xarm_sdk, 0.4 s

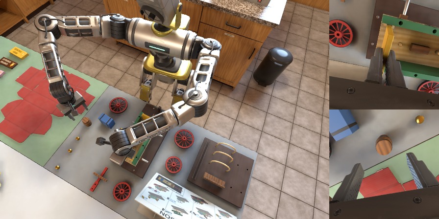R 439 -301 119, 0 0 -100, 92 -38 0, 70. L 560 25 173, -2 -11 -99, -99 12 0, 7. Base. Camera 697 235 953, -45 -14 -88, -34 94 2
right.set_servo_cartesian([439.3, -301.4, 119.3, 180.0, -0.1, 67.5])
right.set_gripper_position(537)
left.set_servo_cartesian([560.1, 25.0, 173.0, 179.8, -6.4, -96.7])
left.set_gripper_position(53)
base.move(0.0, 0.0, 0.0)

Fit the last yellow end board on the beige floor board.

right.set_servo_cartesian([439.4, -301.7, 119.0, 180.0, -0.1, 67.5])
left.set_servo_cartesian([560.2, 20.9, 164.6, 179.8, -2.2, -96.6])
left.set_gripper_position(0)
base.move(-0.1, 0.0, 0.0)
